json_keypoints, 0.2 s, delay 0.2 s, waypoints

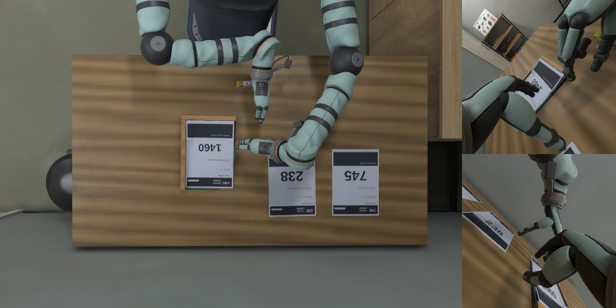R 559 110 73, 56 0 -83, 83 0 56, 18, tips 13 18 104, 13 61 105, 6 37 62. L 649 109 73, 0 -1 -100, 0 100 -1, 81, tips 13 11 103, 18 -89 104, 3 -89 105. Base. Camera 674 9 1313, 1 2 -100, -8 100 2
{"right": {"points": [491.7, 109.6, 172.2, 543.0, 109.6, 62.0, 574.8, 109.7, 83.4], "thumb": [12.8, 17.9, 104.4], "index": [12.6, 60.8, 105.4], "middle": [5.7, 36.8, 62.1]}, "left": {"points": [648.9, 109.7, 193.4, 648.7, 159.3, 73.1, 648.9, 58.7, 73.7], "thumb": [12.9, 10.8, 103.1], "index": [17.7, -89.2, 104.2], "middle": [3.0, -89.3, 105.2]}, "base": [0.0, 0.0, 0.000]}

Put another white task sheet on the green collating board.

{"right": {"points": [491.9, 107.7, 172.3, 543.2, 107.9, 62.2, 574.6, 108.1, 83.3], "thumb": [12.5, 18.3, 104.6], "index": [12.1, 61.1, 105.5], "middle": [5.7, 36.8, 61.2]}, "left": {"points": [649.2, 108.3, 194.0, 648.5, 157.9, 73.7, 648.9, 57.3, 74.3], "thumb": [12.9, 11.0, 103.6], "index": [18.2, -88.9, 104.7], "middle": [3.1, -89.5, 105.2]}, "base": [10.4, 46.5, 0.014]}
